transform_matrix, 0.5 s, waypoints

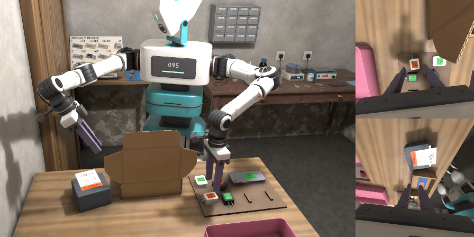R 602 -204 231, -15 48 -87, -95 -30 0, 26. L 548 214 94, 0 0 -100, -91 -42 0, 61. Base. Camera 1541 173 818, -90 -9 -43, -12 99 4
right matrix: 0.263 -0.953 -0.152 0.602 -0.826 -0.304 0.475 -0.204 -0.499 0.001 -0.867 0.231; gripper: 0.026
left matrix: 0.421 -0.907 -0.002 0.548 -0.907 -0.421 -0.001 0.214 0.000 0.002 -1.000 0.094; gripper: 0.061
base: 0.000 0.000 0.000

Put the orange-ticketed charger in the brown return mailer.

right matrix: 0.263 -0.953 -0.152 0.603 -0.826 -0.304 0.475 -0.204 -0.499 0.001 -0.867 0.231
left matrix: 0.421 -0.907 0.006 0.550 -0.907 -0.421 0.002 0.214 0.000 -0.007 -1.000 0.027
